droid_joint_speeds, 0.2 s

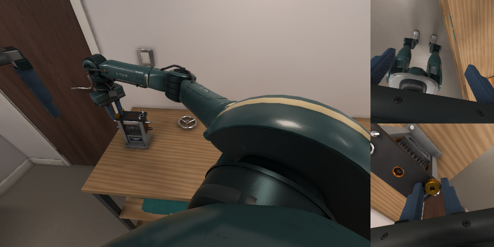R joints 81 32 -73 55 -104 96 -159, 606 -290 196, 0 -1 -100, 0 100 -1, 28. L joints 129 9 -90 88 -52 97 -99, 351 -32 445, 0 0 -100, 0 -100 0, 110. Torso joints 496. Base. Head -54 41. Camera 78 -68 571, 44 -61 -66, -81 -58 0

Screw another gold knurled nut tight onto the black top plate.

[-0.01, 0.01, 0.02, 0.03, -0.01, -0.01, 0.22, 0.75, 0.00, 0.00, 0.00, 0.00, 0.00, 0.00, 0.00, 0.00, 0.000, 0.000, 0.000, 0.00, 0.00, 0.00]
